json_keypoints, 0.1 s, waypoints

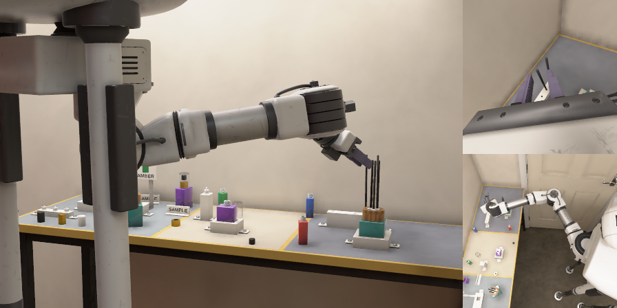R 966 -51 176, 75 -31 -58, -39 -92 0, 28. Base. Camera -406 -859 422, 73 67 -14, 68 -74 0
{"arm": {"points": [876.3, -13.3, 245.8, 975.5, -28.5, 175.8, 956.9, -73.0, 175.6]}, "base": [0.0, 0.0, 0.000]}

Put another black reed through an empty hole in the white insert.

{"arm": {"points": [876.1, -14.5, 245.8, 975.2, -28.8, 175.4, 956.9, -73.4, 175.2]}, "base": [-0.5, 0.0, 0.000]}
